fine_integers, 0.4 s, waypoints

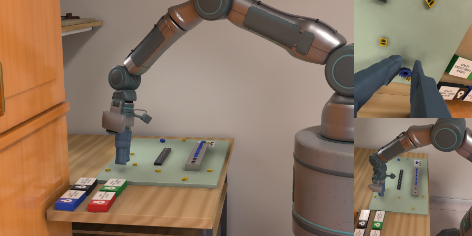R 696 52 45, -3 19 -98, -33 93 19, 22. Base. Camera -234 1508 536, 44 -87 -21, -89 -45 -1
69615,5211,4477,5205,-30811,-3049,2175,0,0,0

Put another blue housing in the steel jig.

67106,3463,6159,-75,-29897,-6998,1865,0,1,-1
